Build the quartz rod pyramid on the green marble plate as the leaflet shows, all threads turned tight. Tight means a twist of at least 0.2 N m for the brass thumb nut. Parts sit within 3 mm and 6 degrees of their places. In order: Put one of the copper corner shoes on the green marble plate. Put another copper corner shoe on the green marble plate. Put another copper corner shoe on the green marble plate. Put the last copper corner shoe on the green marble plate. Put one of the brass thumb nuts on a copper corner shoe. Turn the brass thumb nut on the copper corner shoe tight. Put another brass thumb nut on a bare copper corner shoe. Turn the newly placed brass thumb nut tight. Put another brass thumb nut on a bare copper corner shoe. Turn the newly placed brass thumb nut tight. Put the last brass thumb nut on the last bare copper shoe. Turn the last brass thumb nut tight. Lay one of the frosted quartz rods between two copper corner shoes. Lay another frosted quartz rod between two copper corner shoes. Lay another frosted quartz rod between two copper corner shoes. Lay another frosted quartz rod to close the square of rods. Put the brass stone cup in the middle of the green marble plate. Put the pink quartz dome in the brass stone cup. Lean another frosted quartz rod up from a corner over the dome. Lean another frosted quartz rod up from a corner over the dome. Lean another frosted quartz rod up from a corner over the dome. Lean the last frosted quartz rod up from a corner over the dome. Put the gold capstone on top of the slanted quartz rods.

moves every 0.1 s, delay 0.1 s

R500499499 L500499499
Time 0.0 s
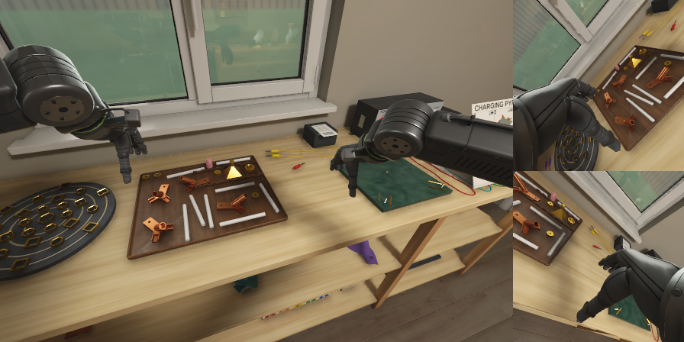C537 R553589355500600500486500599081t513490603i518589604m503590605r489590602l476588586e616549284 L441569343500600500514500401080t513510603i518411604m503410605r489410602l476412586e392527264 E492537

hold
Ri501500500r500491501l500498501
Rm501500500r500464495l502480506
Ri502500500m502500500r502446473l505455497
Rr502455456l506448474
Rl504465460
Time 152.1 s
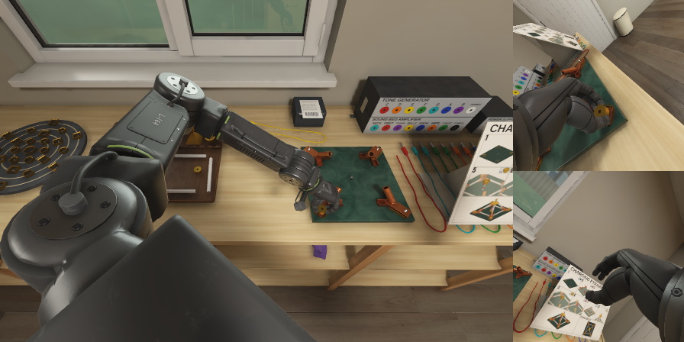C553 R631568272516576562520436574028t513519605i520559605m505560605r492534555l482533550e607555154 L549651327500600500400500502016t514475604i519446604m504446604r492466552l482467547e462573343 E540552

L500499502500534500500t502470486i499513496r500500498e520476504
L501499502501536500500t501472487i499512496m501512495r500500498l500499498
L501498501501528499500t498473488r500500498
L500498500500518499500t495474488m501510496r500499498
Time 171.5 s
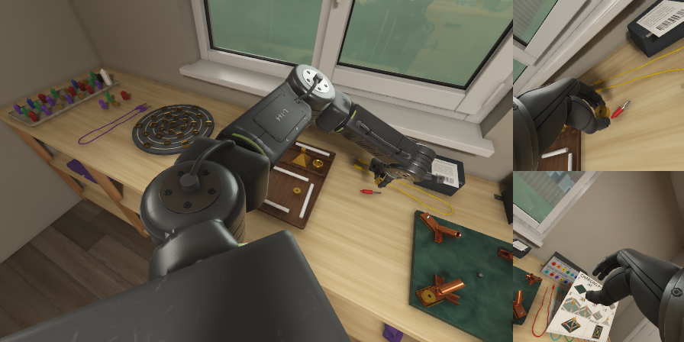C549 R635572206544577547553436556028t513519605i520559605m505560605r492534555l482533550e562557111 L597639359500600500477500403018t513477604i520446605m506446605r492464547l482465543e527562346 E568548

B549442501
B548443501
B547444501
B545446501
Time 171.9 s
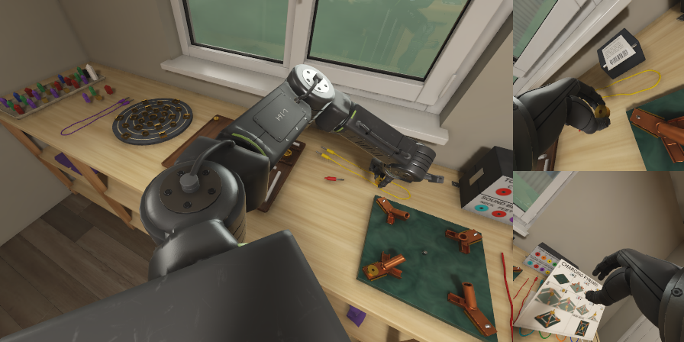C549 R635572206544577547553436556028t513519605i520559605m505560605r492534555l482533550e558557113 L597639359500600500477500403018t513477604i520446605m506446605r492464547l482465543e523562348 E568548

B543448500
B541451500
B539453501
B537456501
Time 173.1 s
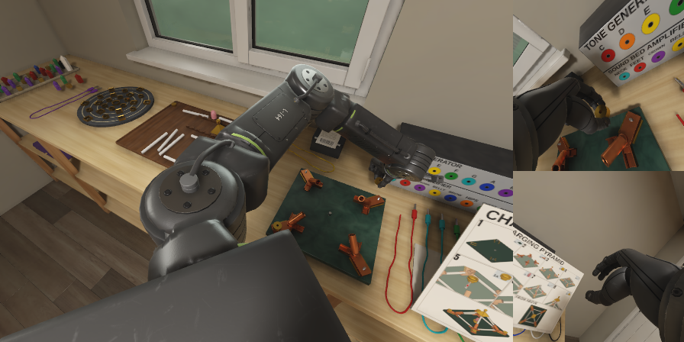C549 R635572206544577547553436556028t513519605i520559605m505560605r492534555l482533550e557557113 L596639359500600500477500403018t513477604i520446605m506446605r492464547l482465543e522562348 E568548

hold
hold
hold
hold
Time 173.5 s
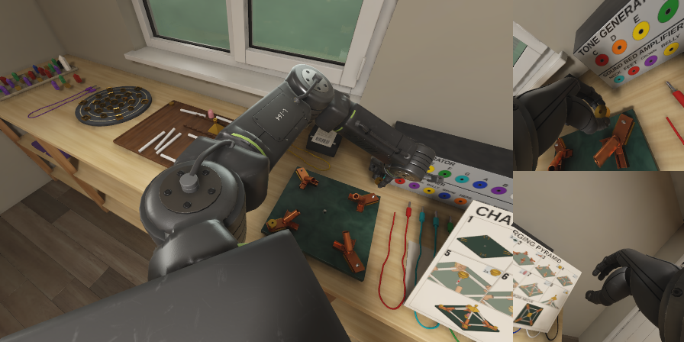C549 R635572206544577547553436556028t513519605i520559605m505560605r492534555l482533550e558557113 L597639359500600500477500403018t513477604i520446605m506446605r492464547l482465543e522562348 E568548

hold
hold
hold
hold
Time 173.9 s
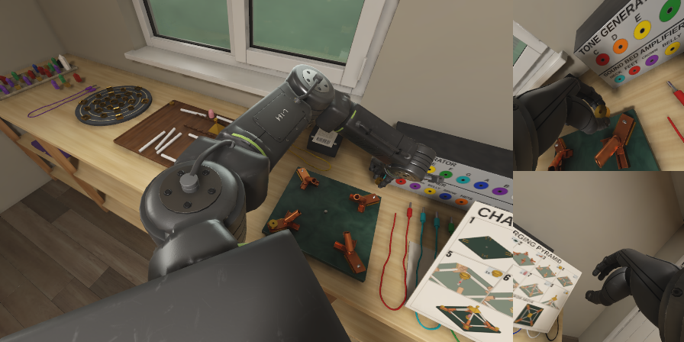C549 R635572206544577547553436556028t513519605i520559605m505560605r492534555l482533550e558557113 L597639359500600500477500403018t513477604i520446605m506446605r492464547l482465543e523562348 E568548

hold
L499504499
L500509497
L502518495
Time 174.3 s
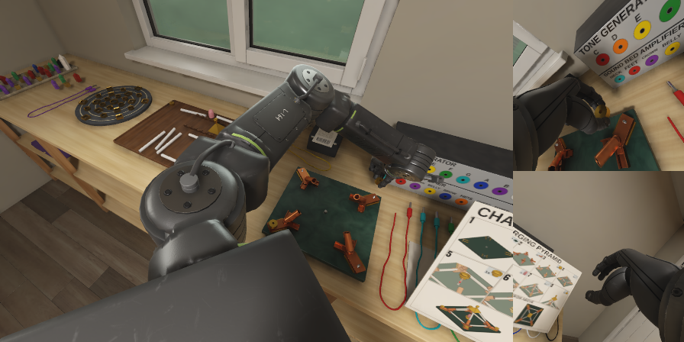C549 R635572206544577547552436556028t513519605i520559605m505560605r492534555l482533550e558557113 L597639359500600500477500403018t513477604i520446605m506446605r492464547l482465543e523562348 E568548

L503524493
L503525493
L502523493
L501516495
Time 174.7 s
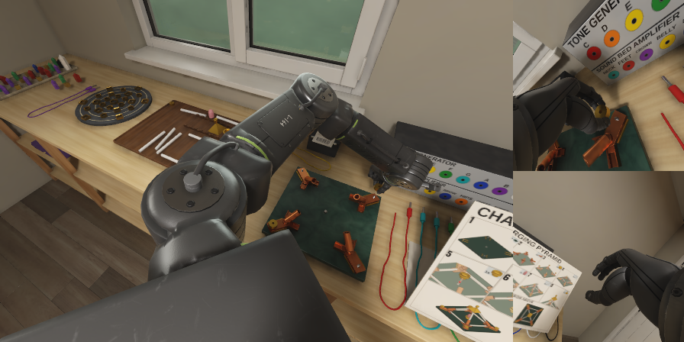C549 R635572206544577547553436556028t513519605i520559605m505560605r492534555l482533550e558557113 L598645357500600500477500403018t513477604i520446605m506446605r492464547l482465543e526566346 E568548

L500511496500500499500
L499506498
L499503499
Lt500487497i499508498
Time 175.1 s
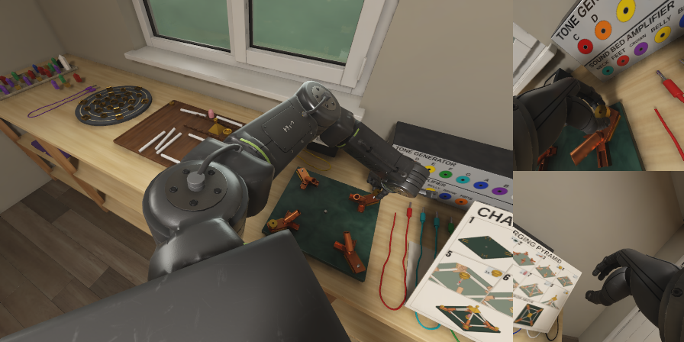C549 R635572206544577547552436556028t513519605i520559605m505560605r492534555l482533550e558557113 L598650356500600500477500403018t513477604i520446605m506446605r492464547l482465543e527569345 E568548

hold
hold
L499500501
L499501502501500500500
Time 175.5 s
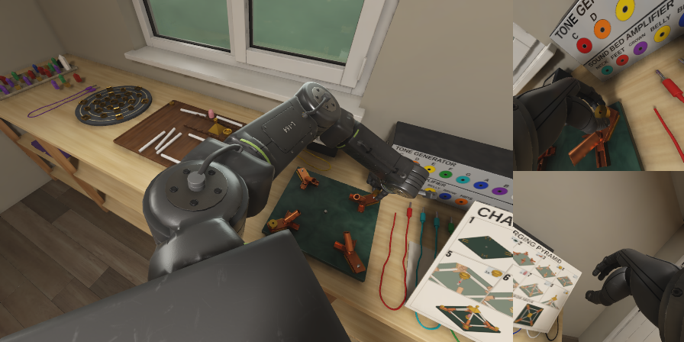C549 R635572206544577547553436556028t513519605i520559605m505560605r492534555l482533550e558557113 L598650356500600500477500403018t512477605i520446605m506446605r492464547l482465543e527569345 E568548

L499502502t502486496m499506498
L499503501
L499504500
L499505500
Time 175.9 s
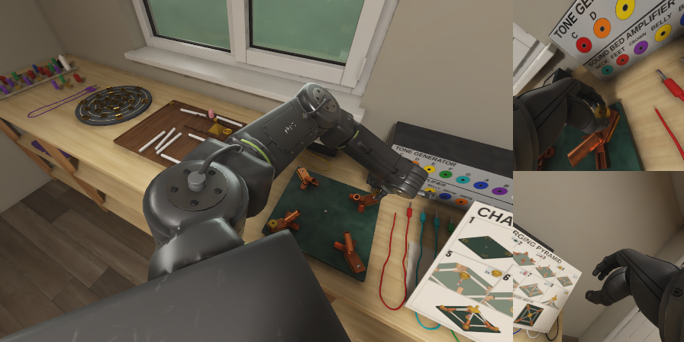C549 R635572206544577547553436556028t513519605i520559605m505560605r492534555l482533550e558557113 L598651357500600501477501403018t512477604i520446605m505446605r492464547l482465543e527570344 E568548

L499505500
L499504500
hold
L499501500
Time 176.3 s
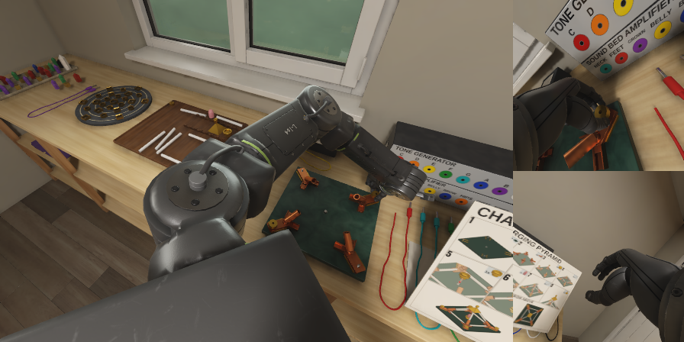C549 R635572206544577547552436556028t513519605i520559605m505560605r492534555l482533550e558557113 L598653357500600501477501403018t512477604i520446605m505447605r492464547l482465543e528571344 E568548

L499500500
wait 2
Lt501493499i500504499m500503499
L499499500t500501500i500501500m500501500
Li500499500m500499500
Lt500501500i500498500m500498500
Lt500501500i500497500m500497500
Lt500502500i500497500m500497500
Lt500506500i500494500m500493500r500500501l500500502
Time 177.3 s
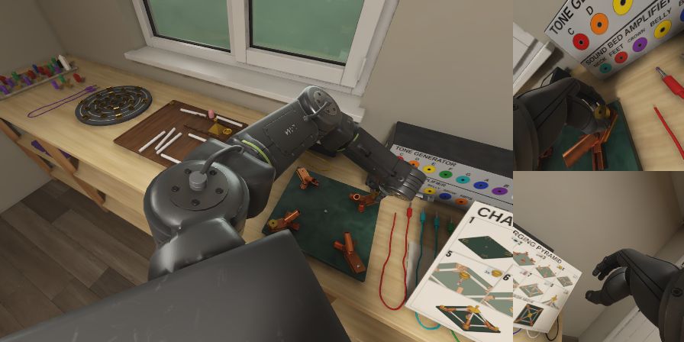C549 R635572206544577547553436556028t513519605i520559605m505560605r492534555l482533550e558557113 L598653357500600501477501403023t512479605i520443606m505444605r492464547l482465543e528571344 E568548

Lt500505500r500502505l500501503
Ll500502505
Lm501498500r500501503
L498499501r500500502l500500503
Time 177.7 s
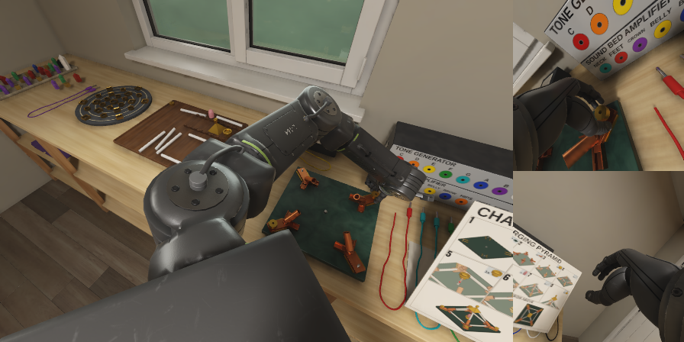C549 R635572206544577547552436556028t513519605i520559605m505560605r492534555l482533550e558557113 L598653357500600501477501403033t512484605i520438606m505438605r492466552l482467547e528571344 E568548

L496499508r500500502l500500502
L493499515e497496503
L493499519r500500502e497496503
L495499519r500500502l501500501e498497502
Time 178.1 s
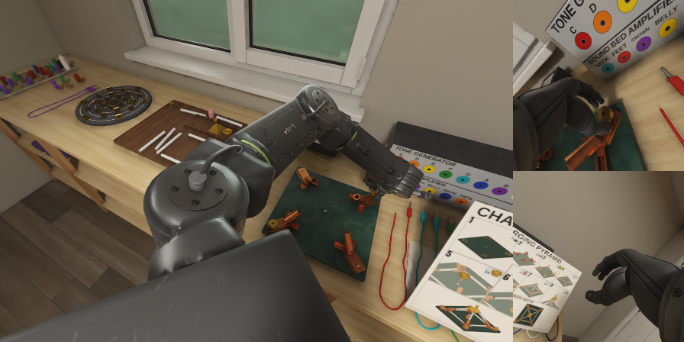C549 R635572206544577547553436556028t513519605i520559605m505560605r492534555l482533550e558557113 L597653359500600501477501403035t512485605i520438606m506437605r492466554l482467549e527570345 E568548

L499499518t500497500e500500500
L503499516t500493499e503503498
L508499513t502491499
L512499508500500500500t504489499
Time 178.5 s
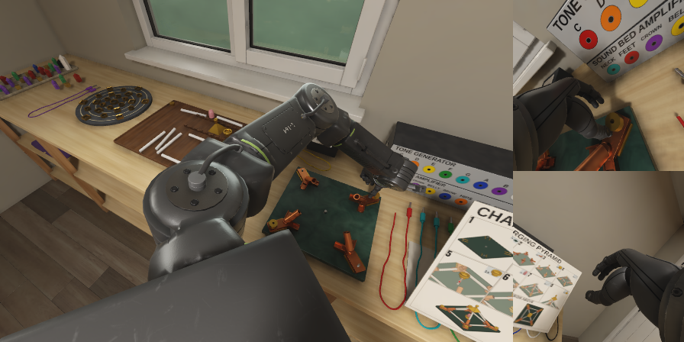C549 R635572206544576547552436556028t513519605i520559605m505560605r492534555l482533550e558557113 L597653364500600501477500403040t508490605i520438606m506437605r492466555l482467550e527570345 E568548

L515499502t507490499
L515500495t509491500
L512500489t510496500
L507500485t509502501
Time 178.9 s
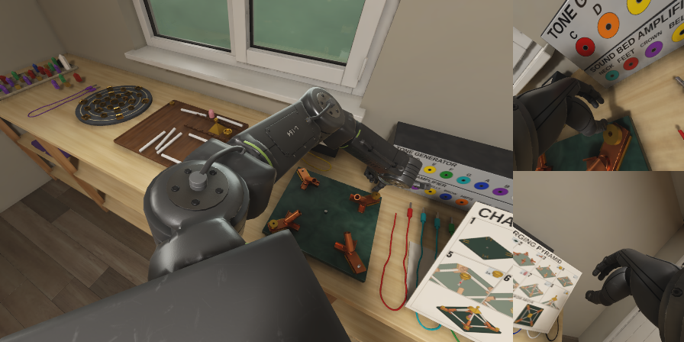C549 R635572206544577547552436556028t513519605i520559605m505560605r492534555l482533550e559557113 L601653365500600500477500403025t510476603i520438606m506437605r492466555l482467550e529571343 E568548

L501500484t507506502
L495500484t504509502
L490500488t501511502
L486500492t497512502
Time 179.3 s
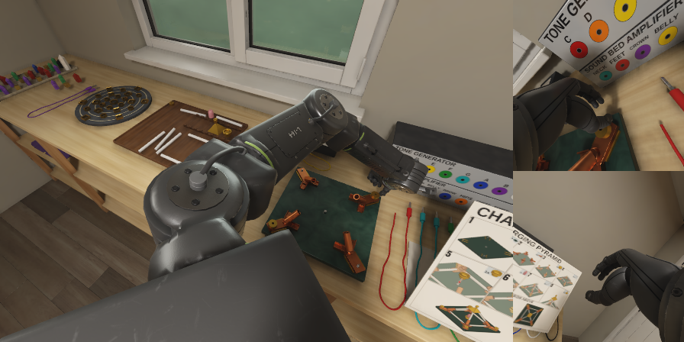C549 R635572206544577547553436556028t513519605i520559605m505560605r492534555l482533550e558557113 L602653361500600500477500403025t520476603i520438606m506437605r492466555l482467550e530571342 E568548

L484500499t495512501
L484501504t494509501
L486501510t493506500
L491500513t492501500
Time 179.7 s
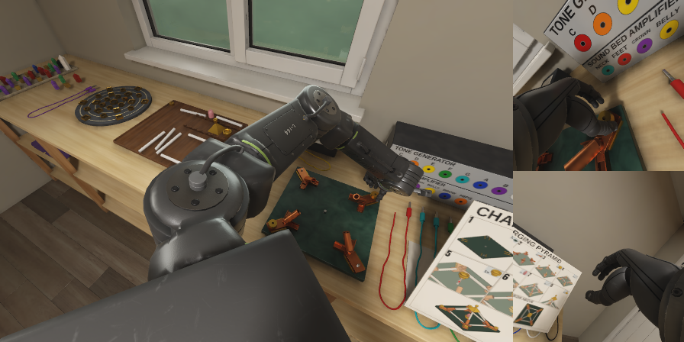C549 R635572206544576547553436556028t513519605i520559605m505560605r492534555l482533550e558557113 L598653360500600501477501403040t520490605i520438606m506437605r492466555l482467550e527570344 E568548

L497500515t491496499
L503500515t491492499
L508500512t494489499
L512499508t498487499
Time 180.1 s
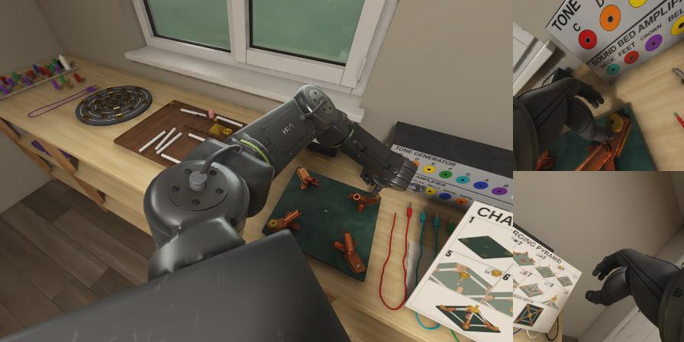C549 R635572206544576547552436556028t513519605i520559605m505560605r492534555l482533550e558557113 L598653364500600500477500403044t508494604i520438606m506437605r492466555l482467550e526571345 E568548

L514499502t503487500
L514499496t507488500e515501490
L511499490t510492501
L508500485t511497501
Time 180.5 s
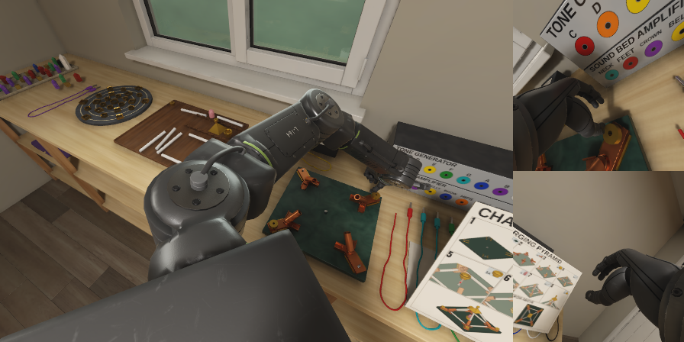C549 R635571206544577547552436556028t513519605i520559605m505560605r492534555l482533550e559557113 L601653365500600500477500403028t504478603i520438606m506437605r492466555l482467550e529572343 E568548

L502500483t511503502
L496500484t510509502
L490501487t507513503
L485501491t502516503
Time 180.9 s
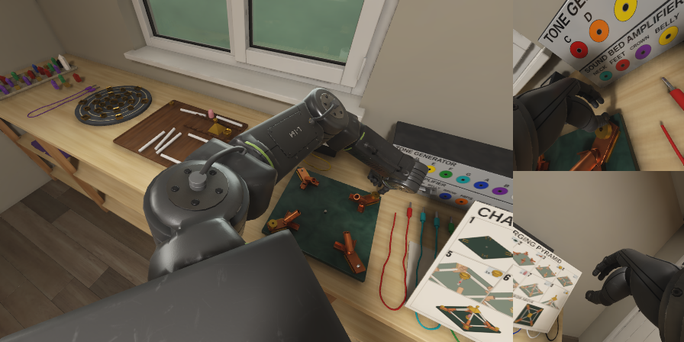C549 R635572206544577547553436556028t513519605i520559605m505560605r492534555l482533550e558557113 L602653361500600501477501403021t518471602i520438606m506437605r492466555l482467550e530571342 E568548

L483501498t497516502
L484501503t495515501
L487500510t494510500
L491500513t493504500
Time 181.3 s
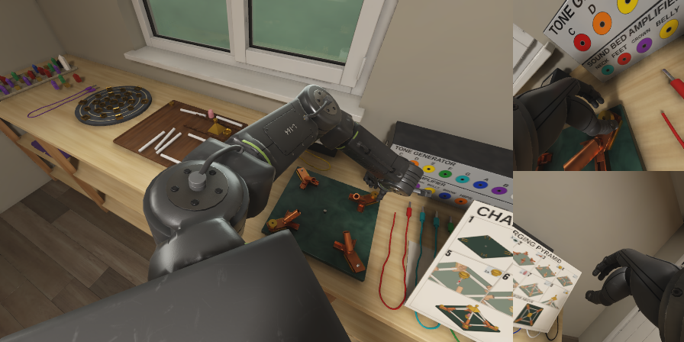C549 R635572206544576547553436556028t513519605i520559605m505560605r492534555l482533550e558557113 L598653360500600501477501403040t522490605i520438606m506437605r492466555l482467550e527570344 E568548

L497500515t492499500
L502500515t491494500
L507500512t491489500
L511500508t494485499
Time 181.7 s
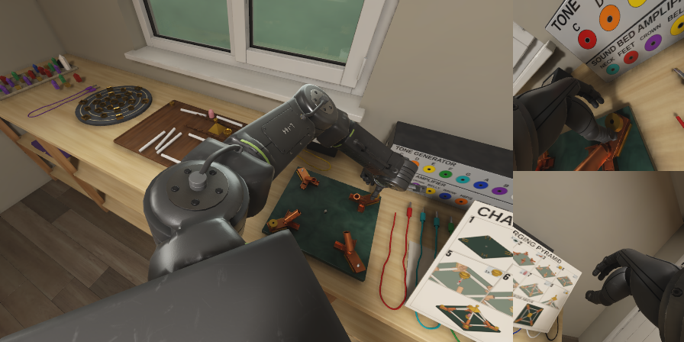C549 R635571206544576547552436556028t513519605i520559605m505560605r492534555l482533550e558557113 L598653365500600500477500403047t509498604i520438606m506437605r492466555l482467550e527571345 E568548

L514500502t499483499
L515499497t505483499
L512499491t509486500
L508499486t511491501e510499493
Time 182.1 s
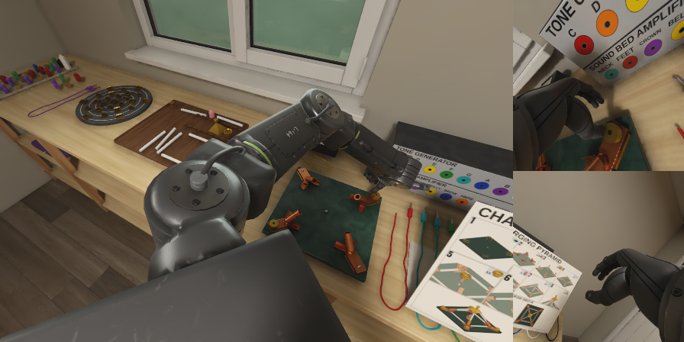C549 R635571206544577547552436556028t513519605i520559605m505560605r492534555l482533550e559557113 L602653365500600500477500403027t503478602i520438606m506437605r492466555l482467550e530572342 E568548

L502500484t511498502
L496500484t511505502
L490501487t509511503
L487501490t506516503
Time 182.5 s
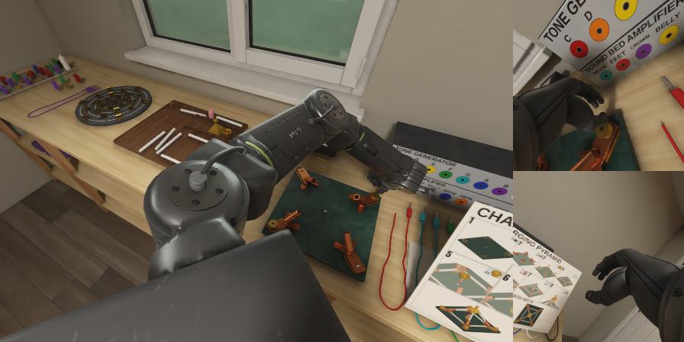C549 R635572206544577547552436556028t513519605i520559605m505560605r492534555l482533550e558557113 L602653361500600501477501403017t518467601i520438606m506437605r492466555l482467550e530571342 E568548

L488501494t500520504
Lt496522504
Lt491520502
Lt490513500
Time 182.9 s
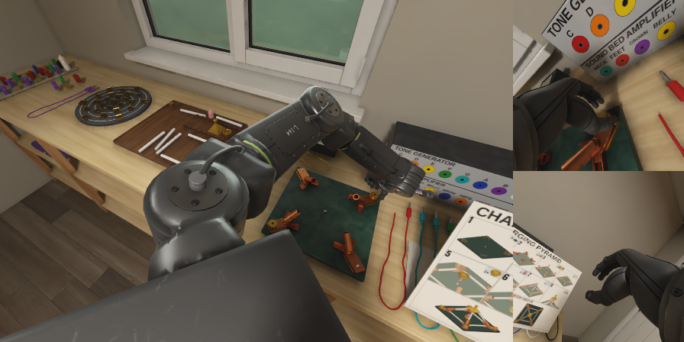C549 R635572206544577547553436556028t513519605i520559605m505560605r492534555l482533550e558557113 L599653359500600501477501403035t522485605i520438606m506437605r492466555l482467550e528570344 E568548

L498500500t492502500
Lt496494500
Re502506501 L498500500t498492500
L495500503t500493500
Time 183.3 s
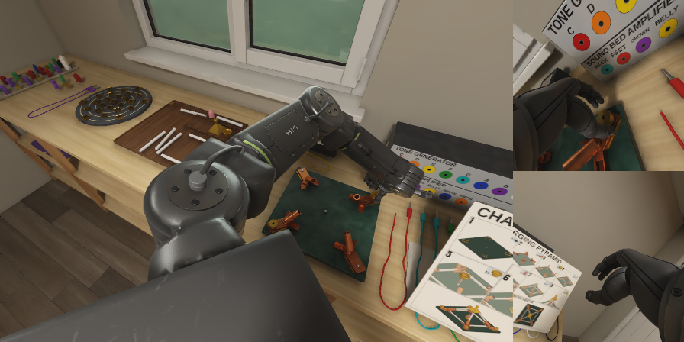C549 R635572206544577547553436556028t513519605i520559605m505560605r492534555l482533550e558557113 L599653359500600501477500403039t512489605i520438606m506437605r492466555l482467550e528571344 E568548

L491500507t500494500
L490499511t500493499
L493499515t500493499
L498499516t500492499
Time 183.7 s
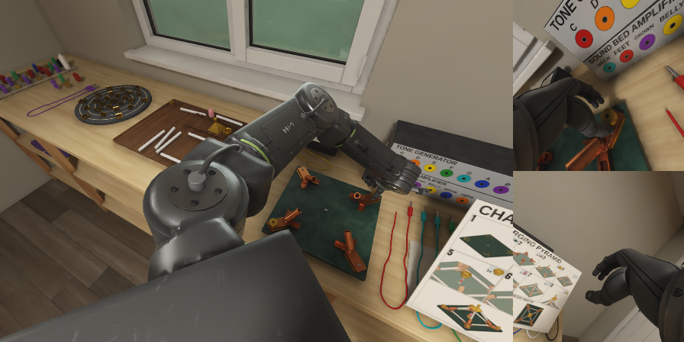C549 R635570206544576547552436556028t513519605i520559605m505560605r492534555l482533550e558557113 L597652361500600500477500403039t512489605i520438606m506437605r492466555l482467550e526570345 E568548

L504500515t501490499
L509500512t502490499
L513500507t504490499
L514499501t506493499
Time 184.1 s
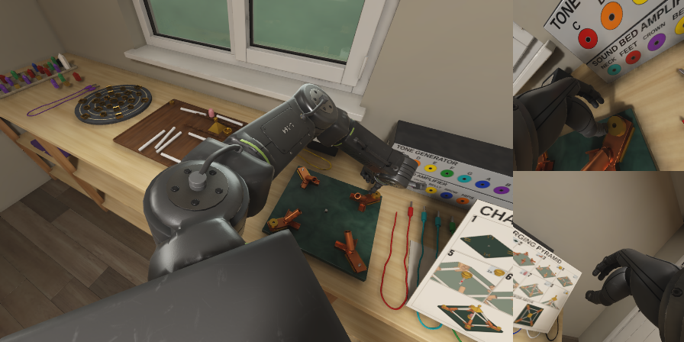C549 R635570206544577547552436556028t513519605i520559605m505560605r492534555l482533550e559557113 L598652365500600500477500403032t508483604i520438606m506437605r492466555l482467550e526570345 E568548

L514499495
L511499489t506501500
L507500486t506504501
L501500484t505507502
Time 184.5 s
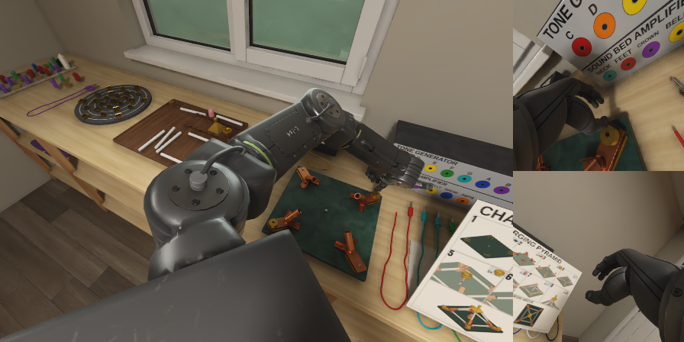C549 R635570206544577547553436556028t513519605i520559605m505560605r492534555l482533550e558557113 L602652364500600500477500403024t513474602i520438606m506437605r492466555l482467550e529571343 E568548

L495500484t503510502
L490500487t500513503
L486500491t496516503
L487500495t494516502
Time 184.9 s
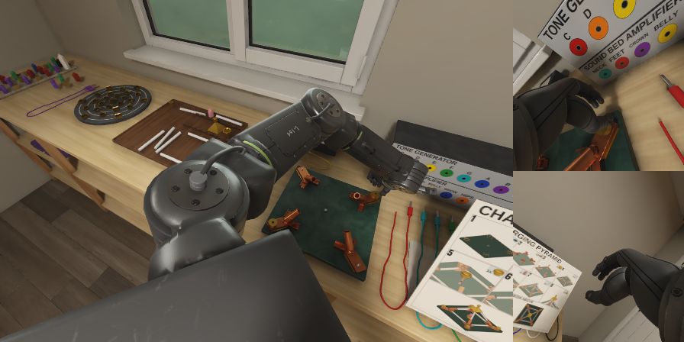C549 R635570206544577547553436556028t513519605i520559605m505560605r492534555l482533550e558557113 L601652360500600501477501403026t521477604i520438606m506437605r492466555l482467550e529571343 E568548

Lt492513501
L494500500t491507500
Lt493501500
Lt497495500
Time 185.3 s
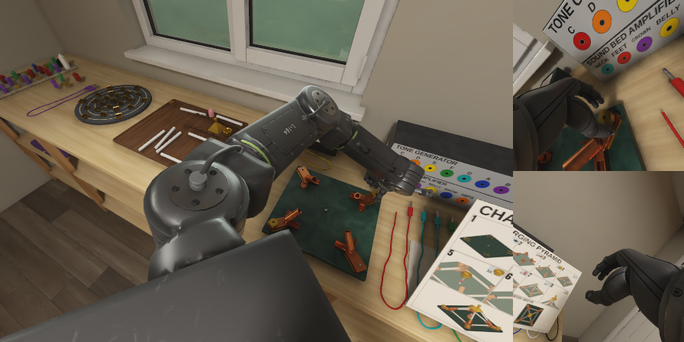C549 R635570206544576547552436556028t513519605i520559605m505560605r492534555l482533550e558557113 L599652360500600501477501403041t513492605i520438606m506437605r492466555l482467550e527571344 E568548

Lt500493500
Lt501493500
Lt502493499
L498500502t502493499e502497499
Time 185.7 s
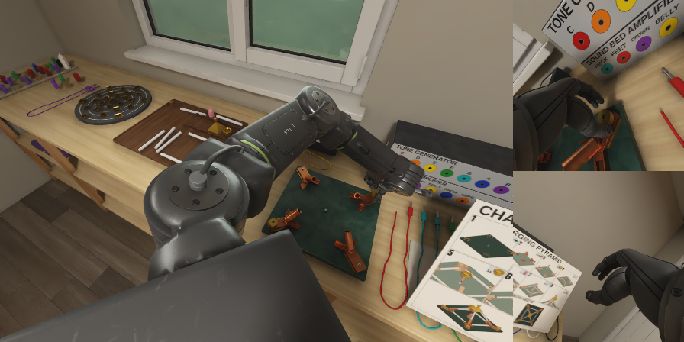C549 R635570206544577547553436556028t513519605i520559605m505560605r492534555l482533550e558557113 L599652359500600501477500403038t511489605i520438606m506437605r492466555l482467550e527571344 E568548

L495500505t502493499
L493500509t502492499
L493500514t501491499
L495496515t500489498
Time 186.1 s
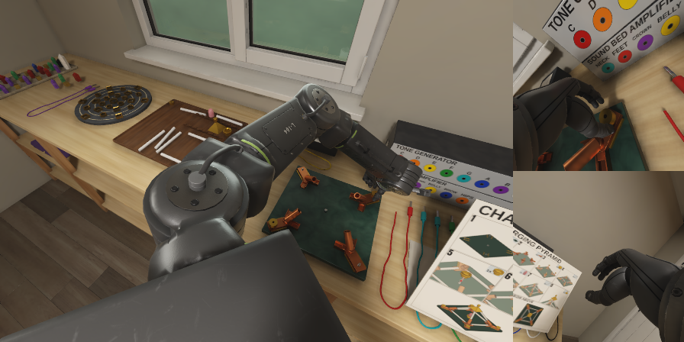C549 R635570206544576547553436556028t513519605i520559605m505560605r492534555l482533550e558557113 L597653361500600501477500403040t513490605i520438606m506437605r492466555l482467550e526570345 E568548

L497490512t500487498
L501486500t502486498
L505488483t504488499
L507495474499503500500t505492499
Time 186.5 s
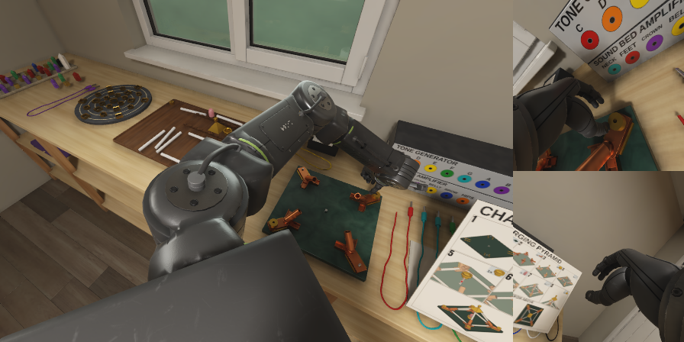C549 R635570206544577547552436556028t513519605i520559605m505560605r492534555l482533550e559557113 L597650362500600501477501403029t509479603i520438606m506437605r492466555l482467550e526568346 E568548

L505505478499509500500t506497500
L504509486499511500500t507502501
L500510495499507500500t503507502
Lt502505503i500504500m500503500
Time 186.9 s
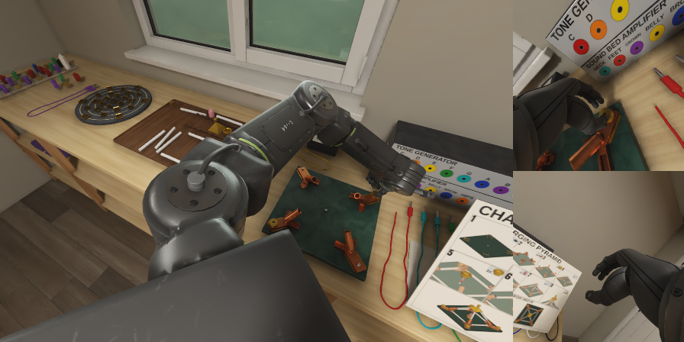C549 R635570206544576547552436556028t513519605i520559605m505560605r492534555l482533550e559557114 L599650357500600500469500405021t512471601i520438606m506437605r492466555l482467550e526569346 E568548

L499509499500500500500t501505503i500506500m500509500
Lm500506500
Lt501505503i500506500m500506500
Lt501505503i500505500m500504500
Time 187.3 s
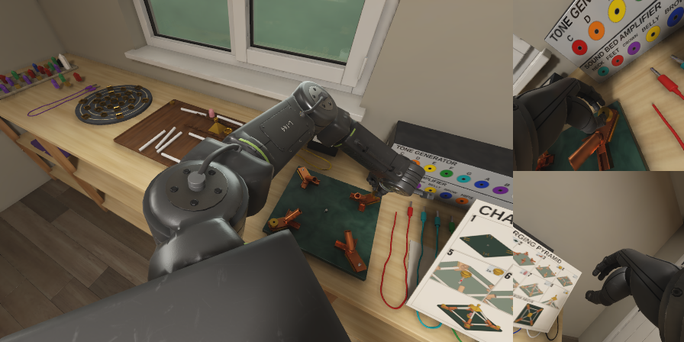C548 R636570206544576547552435556028t513519605i520559605m505560605r492534555l482533550e559557114 L599650357500600500469500405012t511469601i520444606m506444606r492466555l482467550e527569346 E568548

L499510501t502505503
Lt502509502m500502499
Lt502502501i499505499m500505498r500500499l500500499
Lr500500498
Lt502500501i499505498m500505498l500500498
Lr500500498
hold
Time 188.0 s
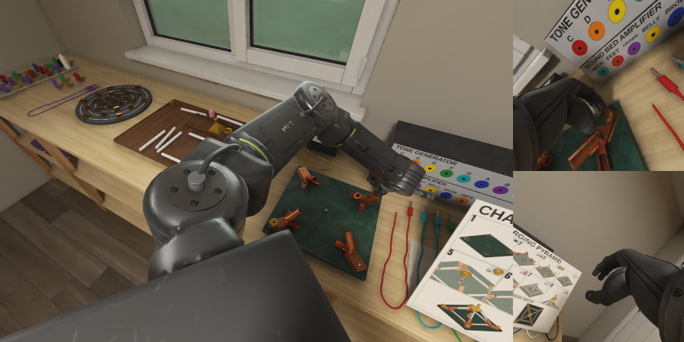C548 R636570206544576547552435556028t513519605i520559605m505560605r492534555l482533550e559557114 L600650357500600500469500405009t511470601i520449605m506446605r492466553l482467548e527569346 E568548

Lt503498501m499506498
hold
L498510500500502501500t503496500i500504499m499507497r499499498l500499499
L498510501500515501500e494499504
L498510501500530501500t503494499i499505499m500508497l500499498e486495509
L498510501500542500500t503493499i499506499m500509497r500500498e478495513
L498510501500548500500t503492498i499506498l500500498e476494513
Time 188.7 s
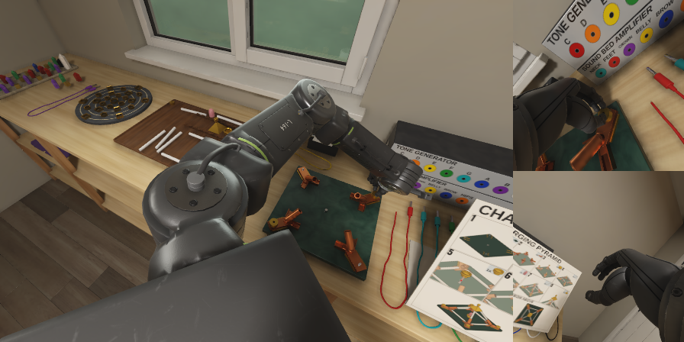C548 R636570206544576547552435556028t513519605i520559605m505560605r492534555l482533550e559557114 L600650357500600500458500409008t511469602i520450605m505446605r491465551l482466547e525568347 E568548

L498510500500551500500t502491497i499507497m500509496r500499498e480495511
L498511500500552501500t502489496m500509496l500500498e481498509
L498511500500552501500t502491497r500499498l500499498e486499506
L497511500500551501500i499506498m500508497e493499503
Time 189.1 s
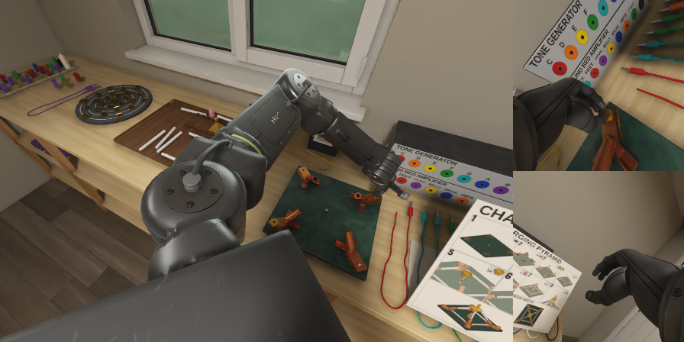C549 R636570206544576547552435556028t513519605i520559605m505560605r492534555l482533550e560557114 L600650357500600500418500442008t512469602i520450605m505447605r491465549l482466545e518565351 E568548

L497510501500547500500m500509497e497504501
L498510501501542499500r500499499e493518501
L499510502501539499500e488533499
L498510502500541499500e492541496
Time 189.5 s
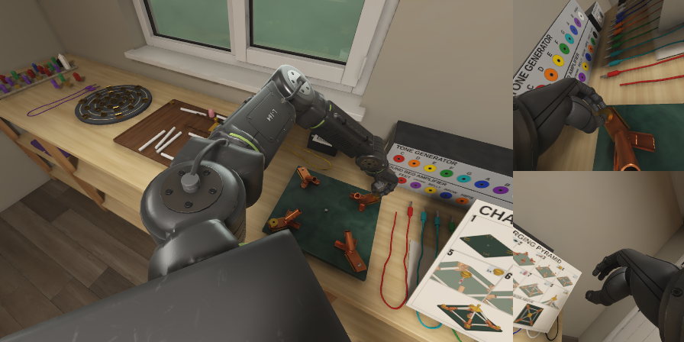C549 R636570206544576547552436556028t513519605i520559605m505560605r492534555l482533550e559557114 L599650357498600500401498490008t512469602i520450604m505447605r492464548l481465543e515565352 E568548

L498510501499546499500e501541491
L497510501499550499500e514536486
L497510500499548499500t500494499i499504499m500505498
L496510500499535498500t500496499m500504498
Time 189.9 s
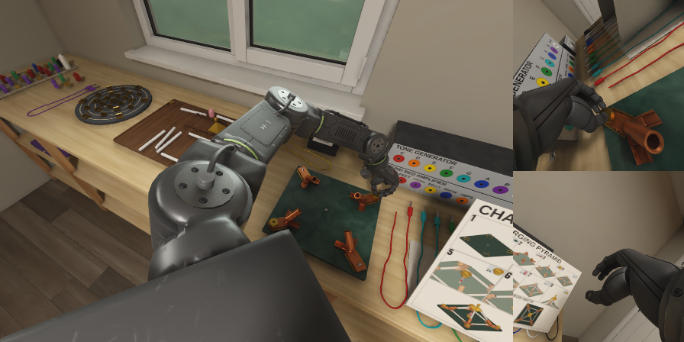C549 R636570206544576547552436556028t513519605i520559605m505560605r492534555l482533550e559557114 L600650357498600501406498535004t514467601i519451604m505450604r492464547l481465543e515575351 E568548

L496509500499521499500t499498500i500503500m500503499
Lt499499500i500502500m500502499
Lt499500501
Lt499501501i500501500m500501499
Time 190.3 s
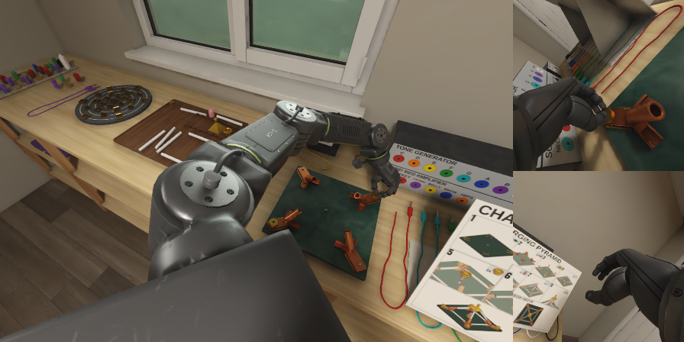C549 R635570206544576547552436556028t513519605i520559605m505560605r492534555l482533550e559557114 L600650357500600501421500561003t514467601i519451604m505450604r492464547l481465543e520580347 E568548

Lt499502501
Lt499503501i500501500m500501500
Lt499507502i500497500m500497500r500501502l500500501
L496510501500501500500t499513503i501491501m500492501r500501503l501502504
Lt499516503i501488501m500489501r500502507
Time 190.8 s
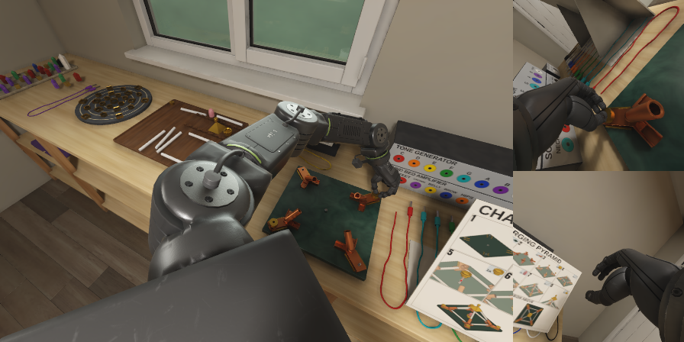C549 R635570206544576547552436556028t513519605i520559605m505560605r492534555l482533550e559557114 L600650357500600501421500562004t514466601i519450604m505449604r492464548l481465543e520580347 E568548

L497509501500497500500t499519504i501488501l500501503
L497509501500481501500t499522504i500494500
L497509502500463501500t499525504r500501502l500500501
L496509502500453500500t499527504r500500501l500500501e475479516
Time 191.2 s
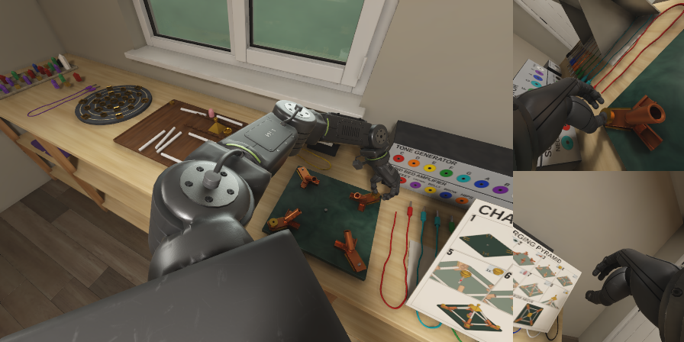C548 R635570206544576547553436556028t513519605i520559605m505560605r492534555l482533550e559557114 L600650357500600501416499555017t513469601i520438605m505439605r492466554l481467547e519579348 E568548

L495509501500451499500t499529504r500500501e484470513
L495509500499454499500t499531504l500500501
L494509499498458499500t499532503l501500501e502473504
L493510498498462499500t501530502l501501502e500488502
